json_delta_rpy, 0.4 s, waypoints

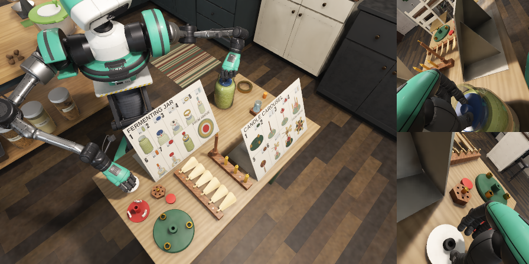R 494 -99 52, 0 0 -100, 71 70 0, 34, tips 15 22 124, 21 71 126, 4 72 125, -12 72 122, -27 74 109. L 178 498 186, 0 0 -100, -71 71 0, 5, tips 16 -33 123, 16 -60 125, 6 -45 62, -10 -43 56, -22 -42 51. Base. Camera 1001 56 1040, -54 19 -82, 34 94 -1

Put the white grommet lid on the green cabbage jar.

{"right": {"position": {"x": -3.9, "y": 1.7, "z": -26.9}, "rotation": {"roll": -0.5, "pitch": 0.2, "yaw": 0.5}, "grip": 0.36, "thumb": {"thumb_x": 0.0, "thumb_y": 0.2, "thumb_z": 0.0}, "index": {"index_x": 0.0, "index_y": -0.6, "index_z": -0.1}, "middle": {"middle_x": 0.0, "middle_y": -0.3, "middle_z": 0.1}, "ring": {"ring_x": 0.0, "ring_y": -0.4, "ring_z": 0.0}, "little": {"little_x": 0.1, "little_y": -0.1, "little_z": 0.0}}, "left": {"position": {"x": 0.0, "y": -0.1, "z": -0.6}, "grip": 0.00, "thumb": {"thumb_x": 0.9, "thumb_y": -11.7, "thumb_z": -3.5}, "index": {"index_x": 1.5, "index_y": 10.7, "index_z": -3.8}, "middle": {"middle_x": -0.1, "middle_y": 0.5, "middle_z": 0.3}, "ring": {"ring_x": -0.3, "ring_y": 0.6, "ring_z": 0.2}, "little": {"little_x": 0.4, "little_y": 0.0, "little_z": 0.0}}, "base": {"forward": 0.1, "left": -0.1, "turn_left": 0.0}}
